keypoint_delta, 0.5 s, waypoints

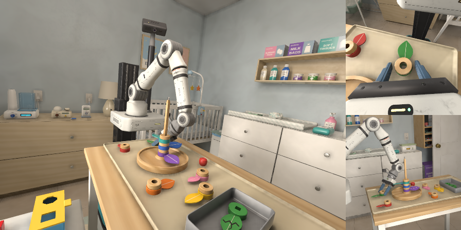R -52 296 831, -58 72 37, 53 0 85, 62. Base. Camera 320, 2 16 99, 99 -10 0

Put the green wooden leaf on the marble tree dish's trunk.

R501501500513499522486499479 B500500500
